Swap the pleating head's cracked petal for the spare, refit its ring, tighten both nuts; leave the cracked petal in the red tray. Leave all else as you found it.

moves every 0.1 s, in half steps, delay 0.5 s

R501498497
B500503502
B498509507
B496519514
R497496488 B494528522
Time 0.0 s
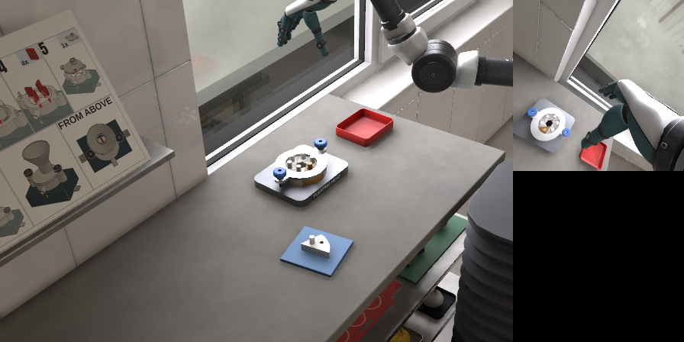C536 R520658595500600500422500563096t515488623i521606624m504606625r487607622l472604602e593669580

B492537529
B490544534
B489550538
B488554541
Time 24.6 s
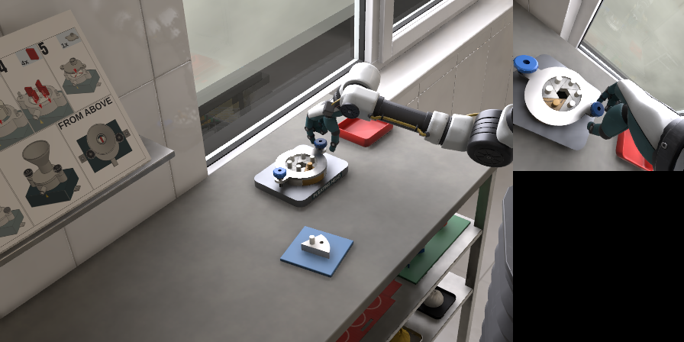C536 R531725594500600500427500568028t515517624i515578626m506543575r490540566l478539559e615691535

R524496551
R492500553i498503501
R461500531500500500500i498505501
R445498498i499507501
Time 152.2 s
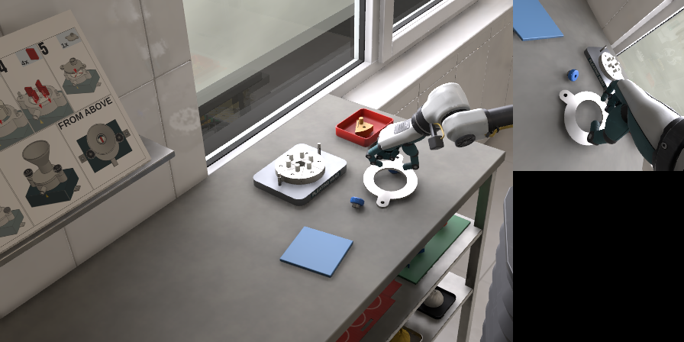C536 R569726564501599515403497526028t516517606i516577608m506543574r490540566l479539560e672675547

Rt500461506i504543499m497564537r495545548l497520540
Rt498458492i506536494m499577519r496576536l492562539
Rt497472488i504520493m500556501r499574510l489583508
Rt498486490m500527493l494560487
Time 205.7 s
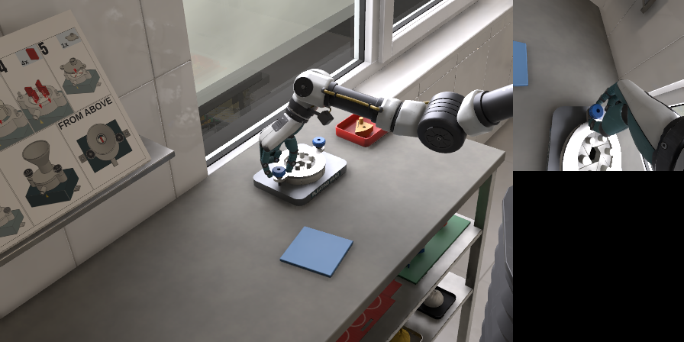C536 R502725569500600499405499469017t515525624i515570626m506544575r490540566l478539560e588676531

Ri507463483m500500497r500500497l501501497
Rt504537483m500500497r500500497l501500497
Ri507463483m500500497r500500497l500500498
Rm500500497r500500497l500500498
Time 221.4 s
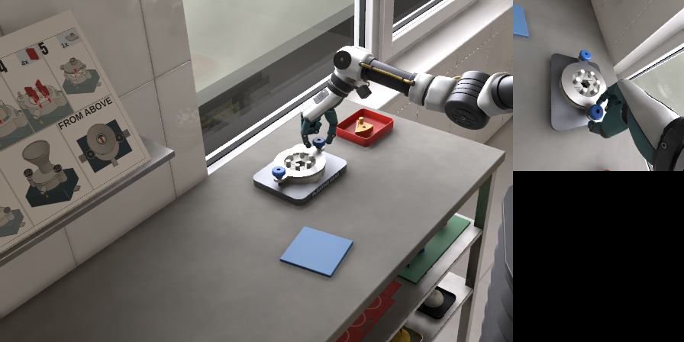C536 R528725598499600500402499478023t515520624i515573626m506543574r490540567l479539560e607675548

Rt501515496i502484495m500500498r500500498l500500498
Rt503529489i505471488m500500497r500500497
Rt504538483i506463482m500500497r500500497l501500497
Rt505536484m500500497r500500497
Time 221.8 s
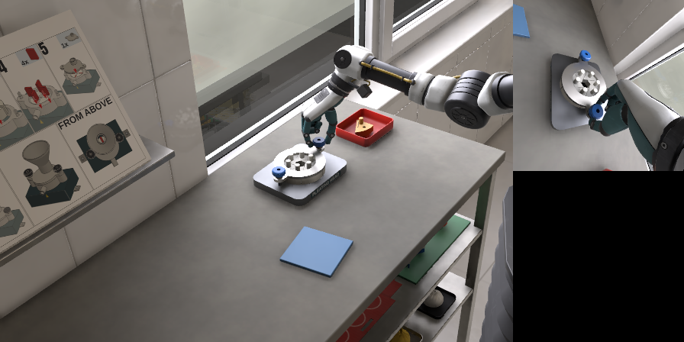C536 R528725598500600499402499478015t515525625i515568626m506543574r490540567l479539560e606674548

Rt511535485m500500497r500500497l501500498
Rt513535484m500500497r500500497l500500498
Rt513536484m500500497r500500497l500500498
hold
R501494498502504501500m500500497r500501497l500501498
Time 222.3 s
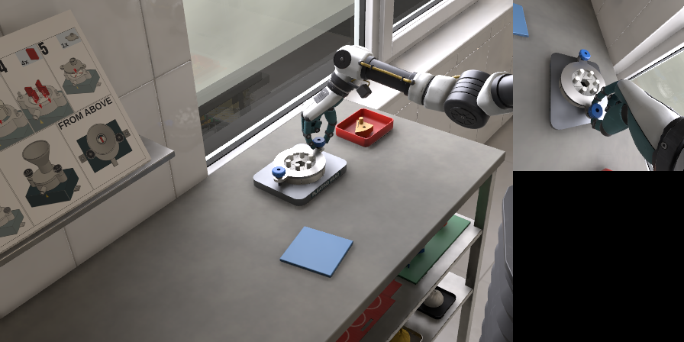C536 R528725598500600500402500478009t510529623i526564625m506544572r490540564l479539558e606674548

R502494497502522501500
R502494497500542500500i505465483m500500497l500501498
R503494495500554500500m500501498r499501498l500501498
R502494497500558500500
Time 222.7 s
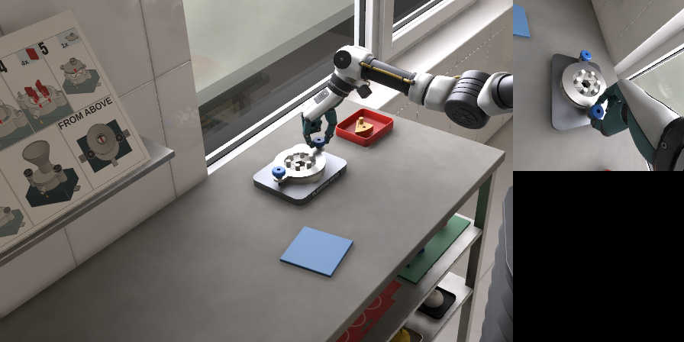C536 R528725598500600499402500478012t513528624i518565625m506544568r490540560l479540555e606674548

R502494497502558501500
R502494497499558502500m500501499r500502499
R500494496499556502500
R500494496500558500500
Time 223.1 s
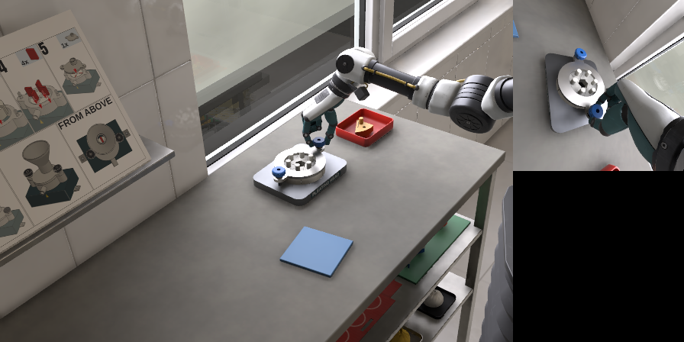C536 R528725598500600500400500492012t517528624i516565625m506544565r491541558l479541553e610678547

R500494496502558501500
R500494496502558501500t503536483
R499494497500558500500
R499494497500558500500
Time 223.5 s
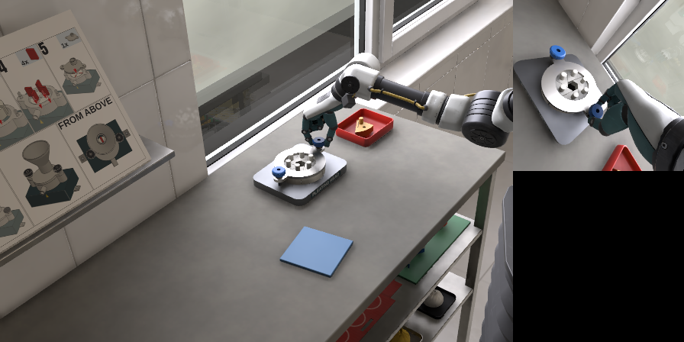C536 R529725598500600500405500530012t518528624i515566625m506545563r490542556l478541551e615685542

R499494497500558500500
R499494497500558500500t503536484
R499494497500558500500
R499494497500556500500
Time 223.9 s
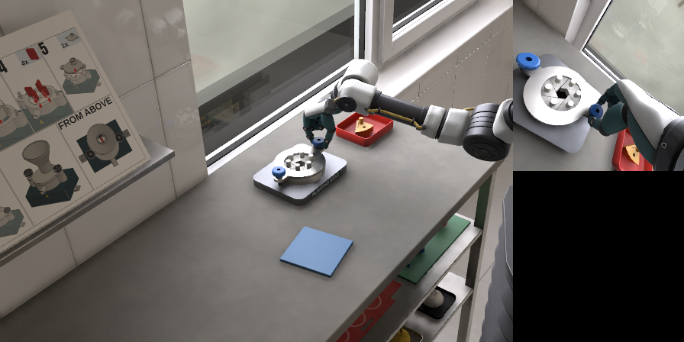C536 R529725598499600500423500564013t518528624i515566625m506545563r490543556l478541551e613689536

R499494497501558498500
R501494498501558498500
R501494498500558500500
R501494498500556500500
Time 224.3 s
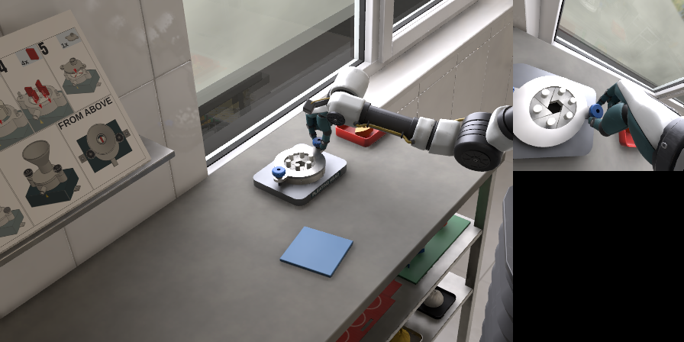C536 R529725598499600500454500589013t517528624i515565625m506545563r490543556l478541551e606690531

R500494500500558500500
R500494500500558500500
R500494500500558500500
R501494498498554499500
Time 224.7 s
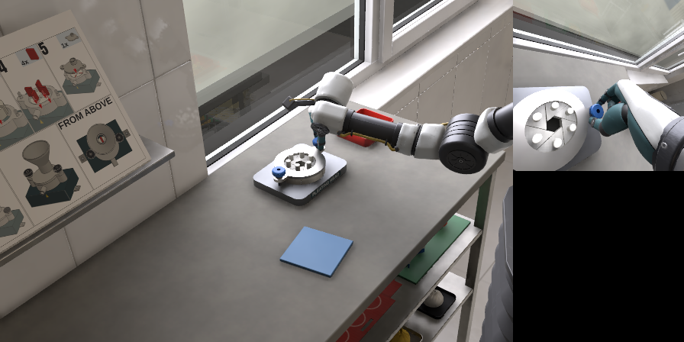C536 R529725598500600500492500600013t516528624i515565625m506545563r490543556l478541551e597687526

R501494498498538499500
hold
hold
R504492498500500500500
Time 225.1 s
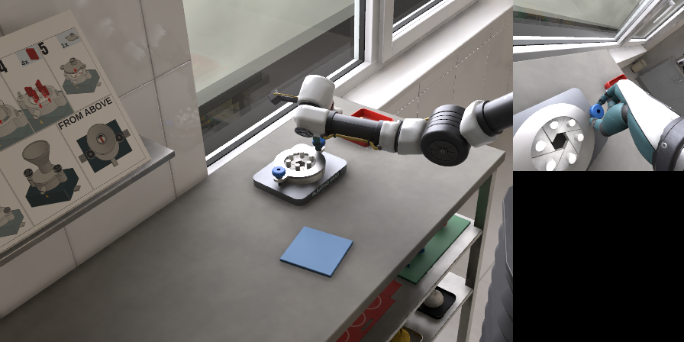C536 R528726598499600500530500595013t514528624i515565625m506545563r490543556l478541551e587679525

hold
hold
hold
Rt504520494i503481494
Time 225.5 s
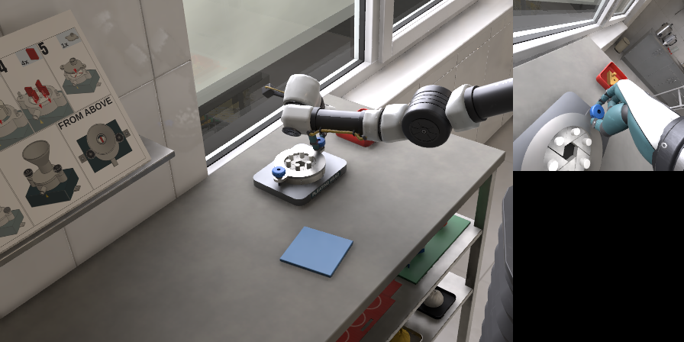C536 R528726598499600500553500585013t512528624i515565625m506545563r490543556l478541551e578669526

Rt500499500i500499500
Rt500498500i500502500
Rt500496500i500504500
Rt501494500i500507500m500500502r500499502l500499502
Rt502494500m500499506r500497503l500499504
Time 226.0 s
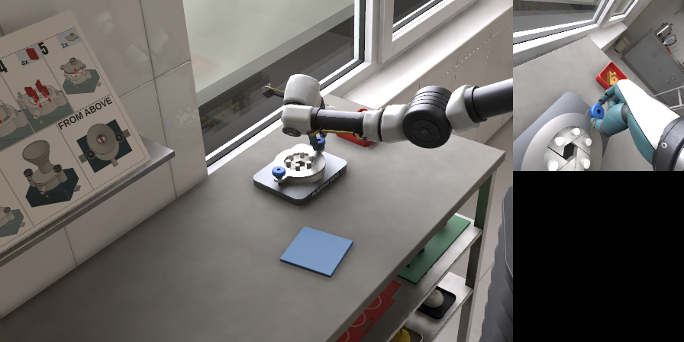C536 R528726598499600500553500585013t513528624i515566625m506545563r490543556l478541551e579669526

Rt502497500i500502500r500498506l500499503
Rt502500500m500500506r500499504l501499505
R502498497500488500500m500500505
R502496497500466500500m500500502r500500502l501499504
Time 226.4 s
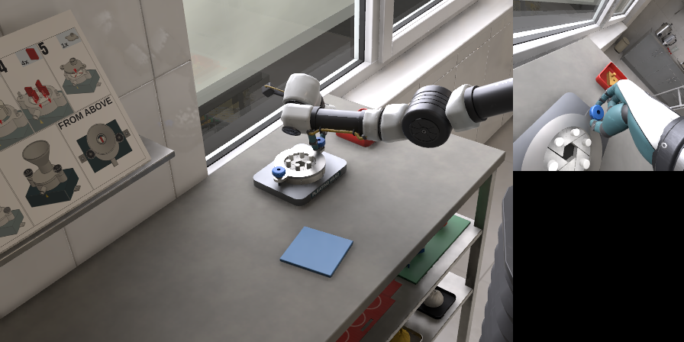C536 R528725598499600500553500585019t512524624i515569625m506545563r490543556l478541551e579669526

R504498498500448500500m500500502r500500502l500500502
R504496498502440501500m500500502r500500502
R502496497500424500500m500499503r500500502l500500501
R502496497500408500500r500500502
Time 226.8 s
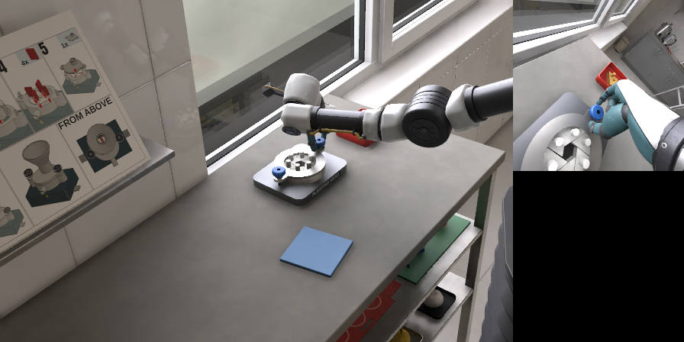C536 R528725598500600500553500585024t514520624i515573625m506544570r490540562l478540556e579669526

R501496498500396500500r500500502
R502496497502394501500
R501496498502394501500
R501496498500394500500
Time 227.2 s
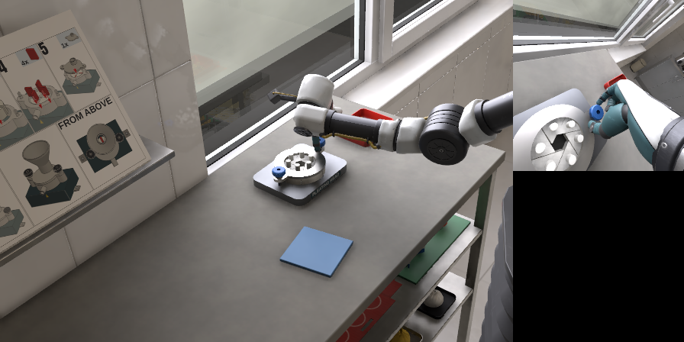C536 R528725598500600500520500598023t515520624i515573625m506544573r490540564l478539559e588680525

R501496498499396502500
R501496498499400502500
R501494498499426502500
R501492498499464502500
